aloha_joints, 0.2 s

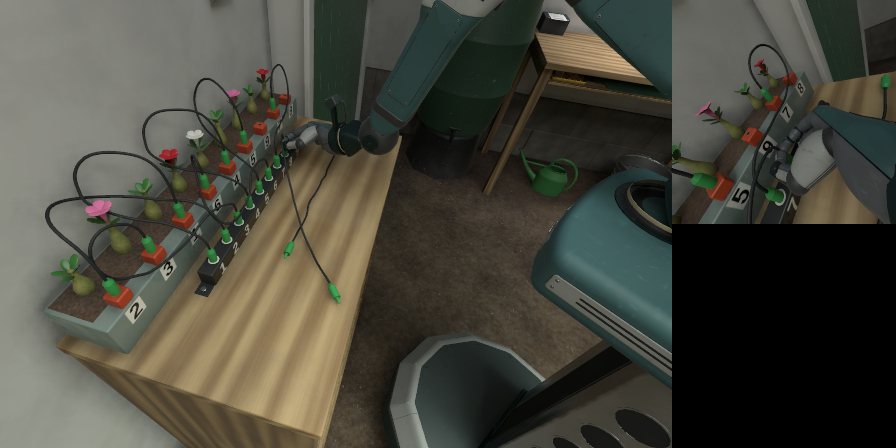R joints -19 53 108 -44 91, 673 244 903, 49 80 -35, 76 -58 -28, 0, tips 19 38 106, 19 50 107, 6 45 63. Torso joints 657. Base. Camera 112 580 1335, 50 -47 -72, -64 -77 6
[-0.328, 0.922, 1.885, -0.771, 1.583, 0.00, 0.019, 0.038, 0.106, 0.019, 0.050, 0.107, 0.006, 0.045, 0.063, 0.657, 0.000, 0.000, 0.000]

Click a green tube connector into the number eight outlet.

[-0.328, 0.952, 1.873, -0.775, 1.585, 0.00, 0.020, 0.054, 0.098, 0.022, 0.038, 0.099, 0.006, 0.044, 0.063, 0.656, 0.000, 0.000, 0.000]
